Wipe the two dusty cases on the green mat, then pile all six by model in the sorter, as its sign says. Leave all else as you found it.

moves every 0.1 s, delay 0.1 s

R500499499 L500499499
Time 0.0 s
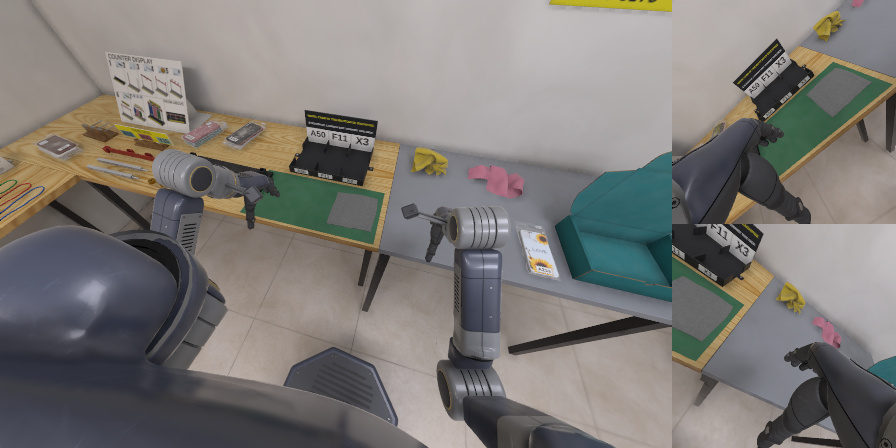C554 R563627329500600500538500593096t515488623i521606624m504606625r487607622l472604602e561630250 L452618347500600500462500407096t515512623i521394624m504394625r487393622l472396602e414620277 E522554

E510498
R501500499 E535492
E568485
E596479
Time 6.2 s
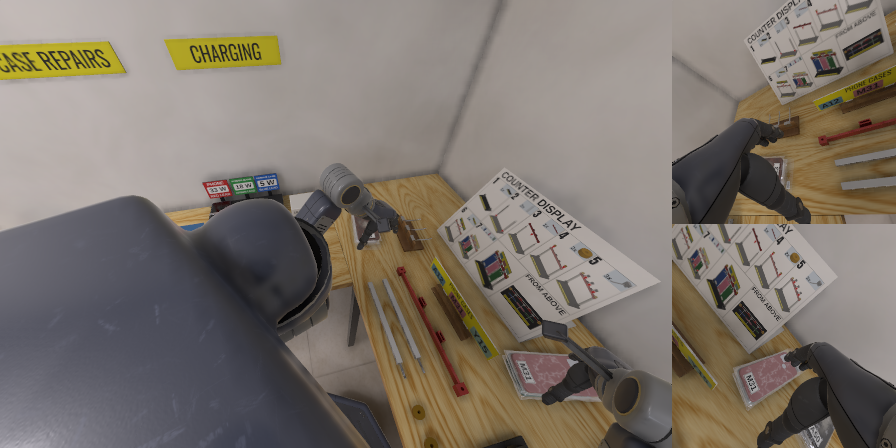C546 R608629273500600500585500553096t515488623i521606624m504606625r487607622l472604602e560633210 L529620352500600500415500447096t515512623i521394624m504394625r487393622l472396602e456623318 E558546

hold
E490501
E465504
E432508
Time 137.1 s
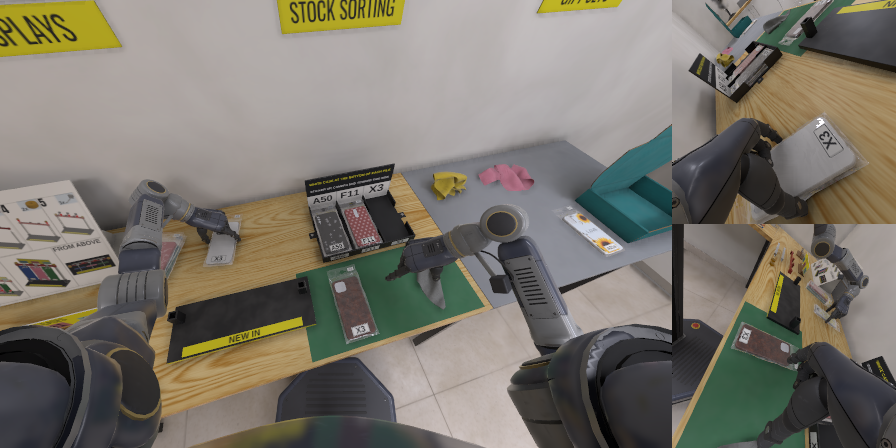C553 R548635309500600500400500500072t515488623i515605624m506543574r490540566l479539559e601618250 L405663355500600501400500491058t515504624i515404625m506457566r491460559l479460554e407607287 E500553

L500498499
L500496499m500499498r499499499l500499498
L500493499
L500486498
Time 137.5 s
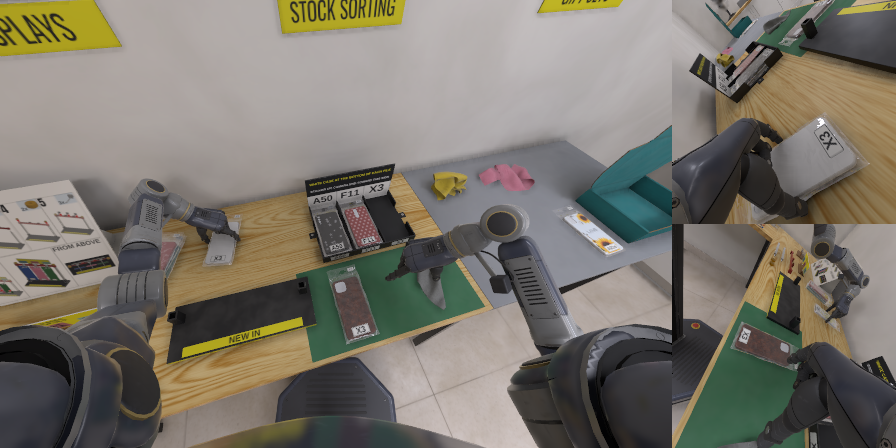C553 R548635309500600500400500500072t515488623i515605624m506543574r490540566l479539559e601618250 L405662354500600500400500491058t515504624i515405625m506456564r490459557l478458551e407607286 E500553

L502479499m500499499r500499499
L508468498
L517460497
L532464494e504508495
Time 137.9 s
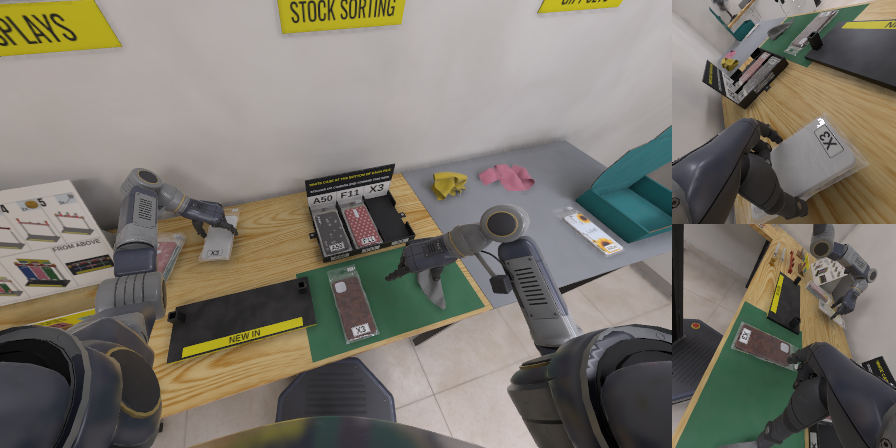C553 R548635309500600500400500500072t515488623i515605624m506543574r490540566l479539559e601618250 L408651354500600501400500491059t515504624i515405625m506455563r490458556l478458551e407608285 E500553

L546475492
L555486491499499500500
L558494491
L558497490500499499500
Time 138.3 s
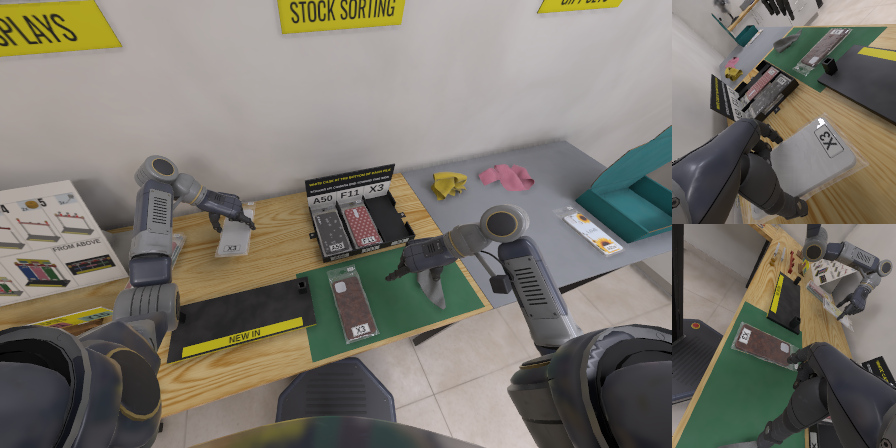C553 R548635309500600500400500500072t515488623i515605624m506543574r490540566l479539559e601618250 L428642351499600500400499490059t515504624i515405625m506455563r490458556l478458551e411614282 E500553

L557498490500499499500
L557498491500498499500
L558498492
L558498495500499500500e515505503
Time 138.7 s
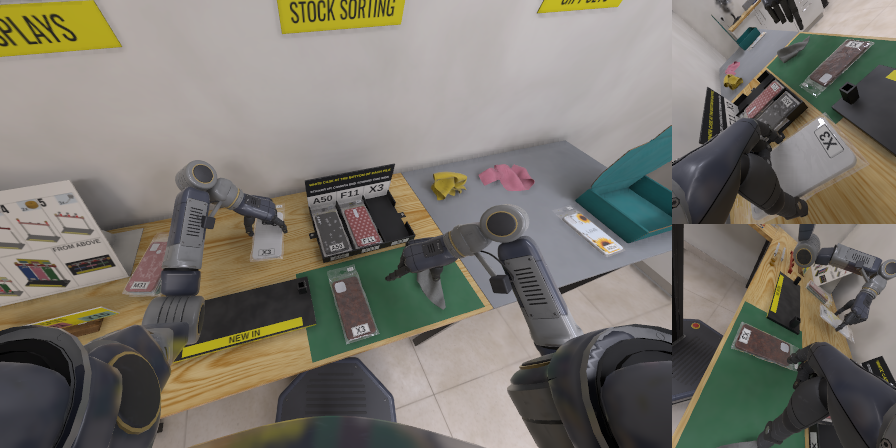C553 R548635309500600500400500500072t515488623i515605624m506543574r490540566l479539559e601618250 L453641348500600500401500488059t515504624i515405625m506455563r490458556l478458551e421621280 E500553

L557498500500499500500
L557498504500498499500
L557498508
L556498511500499500500
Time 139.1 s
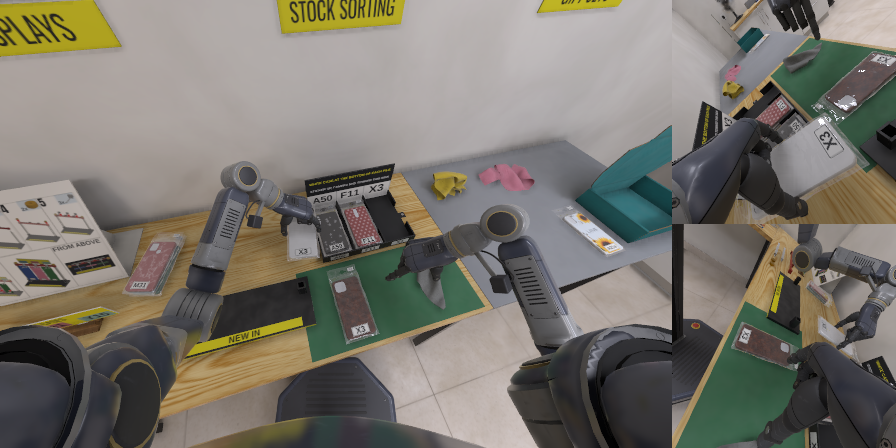C553 R548635309500600500400500500072t515488623i515605624m506543574r490540566l479539559e601618250 L478640348500600499401500486059t515504624i515405625m506455563r490458556l478458551e428622283 E500553

L556497513500499500500
L555497514
L554498514501499499500
L552498513501498499500
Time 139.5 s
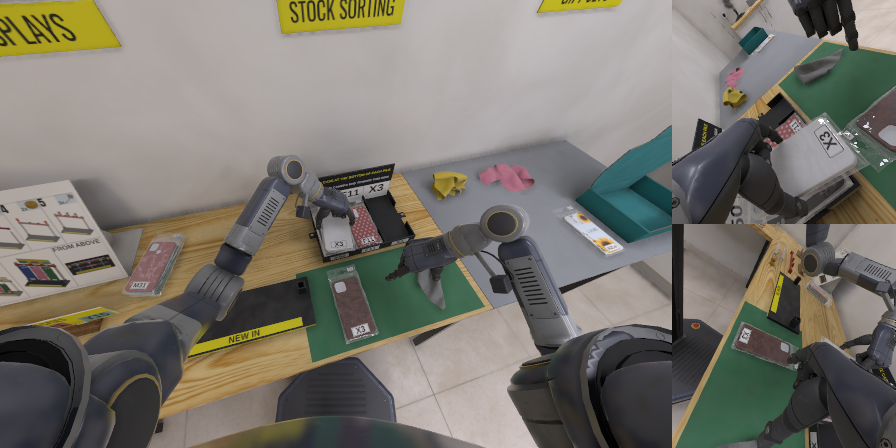C553 R547635309500600500400500500072t515488623i515605624m506543574r490540566l479539559e601618250 L503639354499600499401499485059t515504624i515405625m506455563r490458556l478458551e437617292 E500553

L547497512
L535497509
L522498506
L510499503
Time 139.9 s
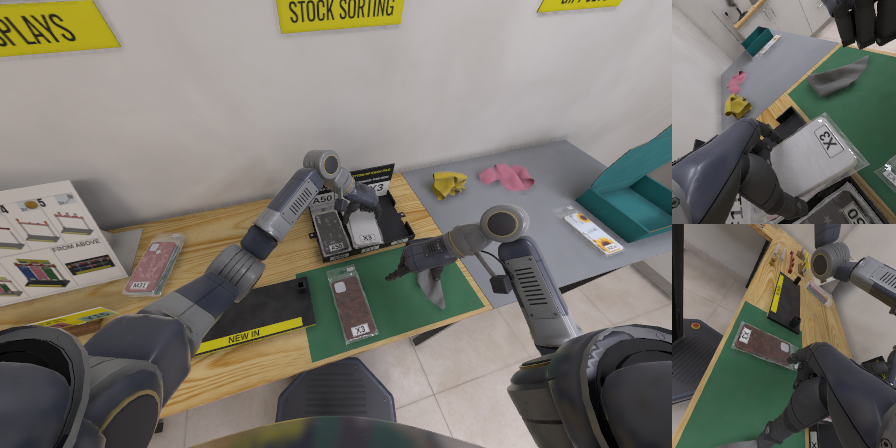C553 R547635309500600500400500500072t515488623i515605624m506543574r490540566l479539559e600618250 L521639359500600499401499483059t515504624i515405625m506455563r490458556l478458551e448610300 E500553

hold
L498499500
hold
hold
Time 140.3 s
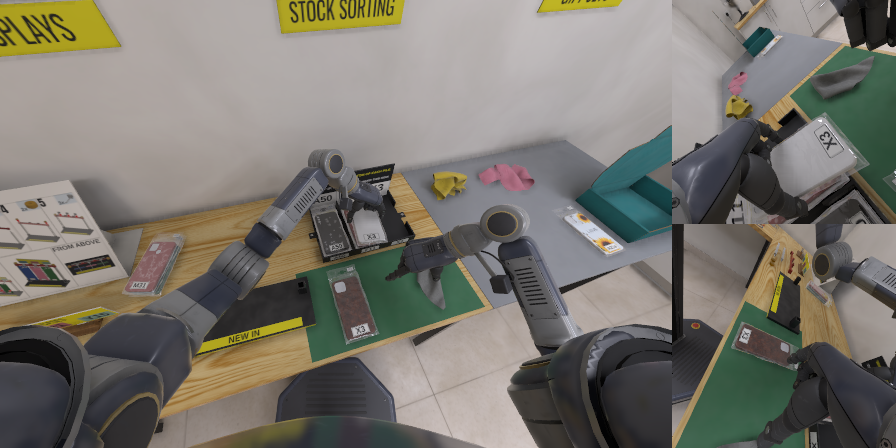C553 R547635309500600500400500500072t515488623i515605624m506543574r490540566l479539559e601618250 L523639359500600499401500483059t515504624i515405625m506455563r490458556l478458551e451609301 E500553

hold
L498499499
L497499499t501489501i500511501r500499500
hold
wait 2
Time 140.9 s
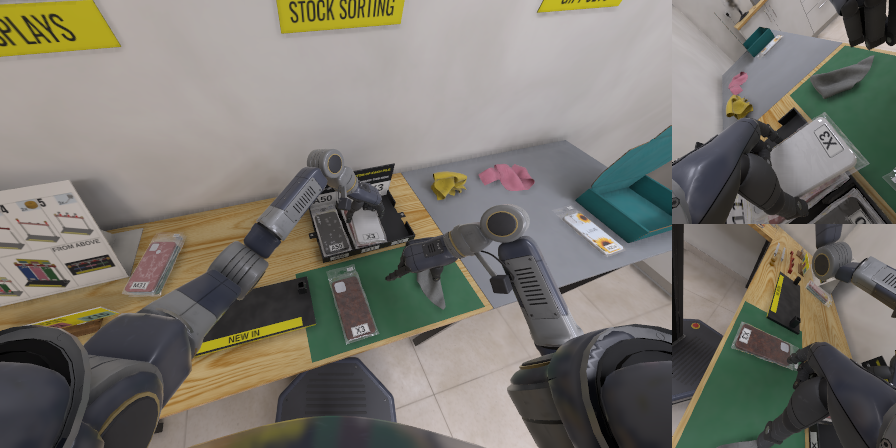C553 R547635309500600500400500500072t515488623i515605624m506543574r490540566l479539559e601618250 L523639360500600499401500483059t515504624i515405625m506455563r490457556l478458551e450609301 E500553

B501497501
B502487505
B504472510
B507459515
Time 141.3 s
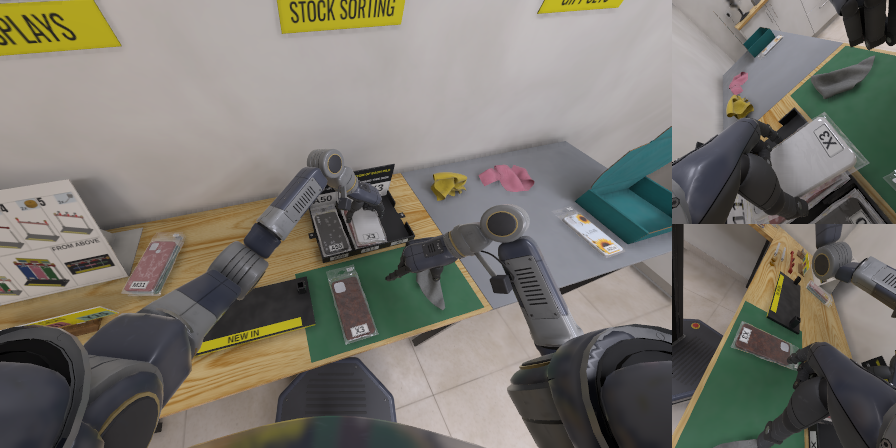C553 R548635309500600500400500500072t515488623i515605624m506543574r490540566l479539559e602618251 L523639360500600499401500483059t515504624i514405625m506455563r490457556l478458551e452609301 E500553

B509451517
L504500500500500501500 B509447518
B509447519
B508453518
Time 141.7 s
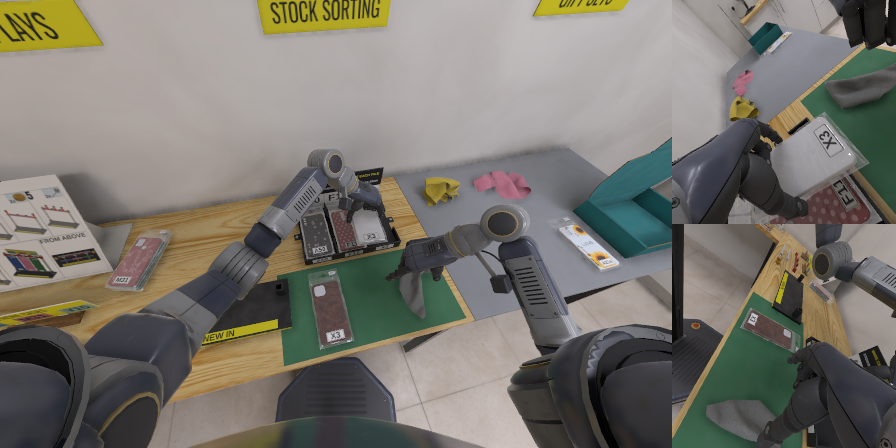C553 R547635309500600500400500500072t515488623i515605624m506543574r490540566l479539559e600618250 L522639360500600499401500483059t515504624i514405625m506455563r490457556l478458551e450609301 E500553

B507462514
B504474509
B502488505
hold
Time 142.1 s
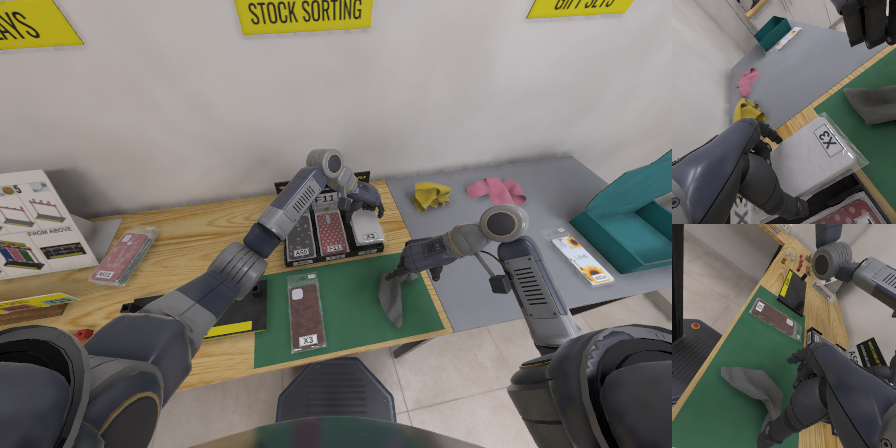C553 R546635308500600500400500500072t515488623i515605624m506543574r490540566l479539559e599618250 L521639359499600499401499483059t515504624i514405625m506455563r490457556l478458551e448609301 E500553

hold
hold
hold
hold
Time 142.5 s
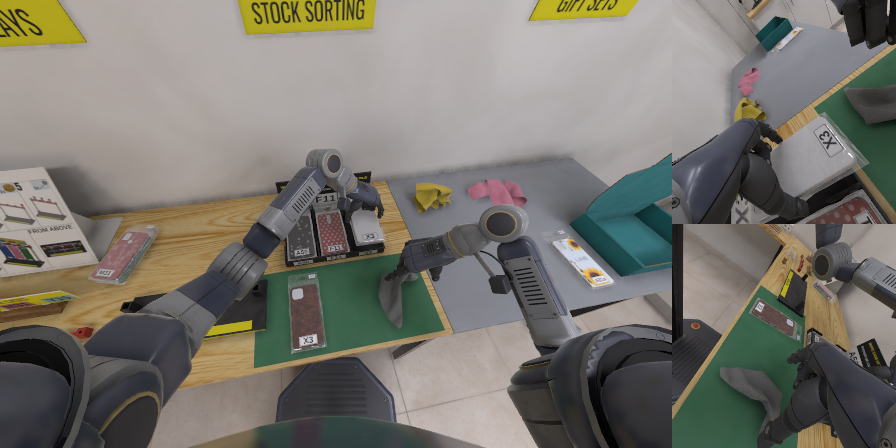C553 R547635309500600500400500500072t515488623i515605624m506543574r490540566l479539559e601618250 L522639360500600499401500483059t515504624i514405625m506455563r490457556l478458551e451609301 E500553

Lt499488501
hold
hold
L498506503
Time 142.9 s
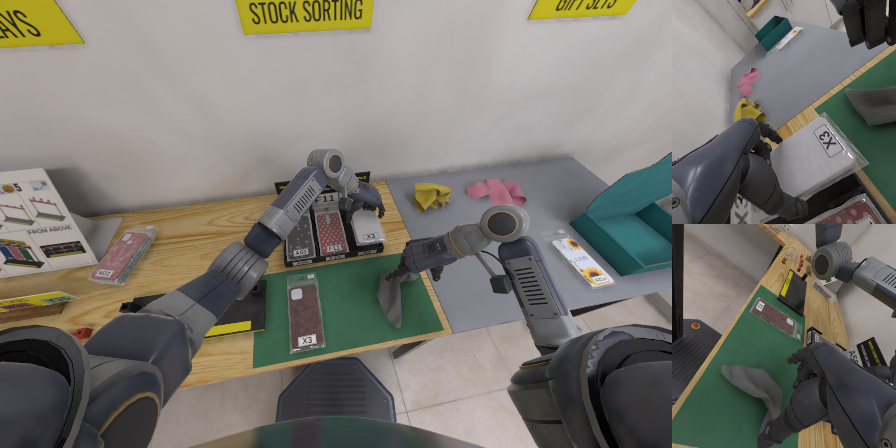C553 R547635309500600500400500500072t515488623i515605624m506543574r490540566l479539559e600618250 L522639360500600499401500483059t515504624i514405625m506455563r490457556l478458551e450609301 E500553

L498515507
L497521511
L497525513
L497526510
